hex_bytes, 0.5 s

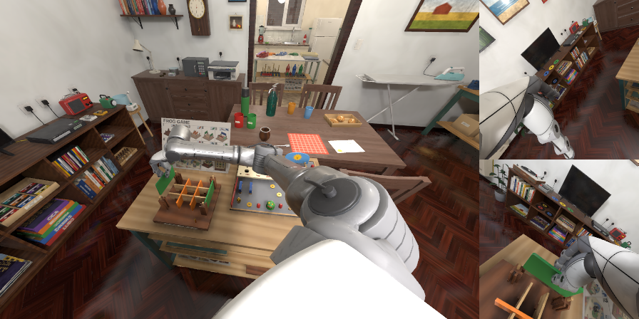R -344 550 499, -3 100 -5, -99 -2 13, 1, tips 17 42 134, 25 59 135, 7 59 135, -11 41 66. L -511 228 -142, 0 100 0, 84 -1 -55, 104, tips 9 10 133, 25 -112 135, 6 -113 135, -11 -113 131. Base. Head -42 42. Camera 720, 0 67 74, 100 0 0

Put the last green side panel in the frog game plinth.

7FD7F28658017E37E3FF3800800800800800800800800800800800800800800800800800800000800800800800800800800800800800800800800800800800800
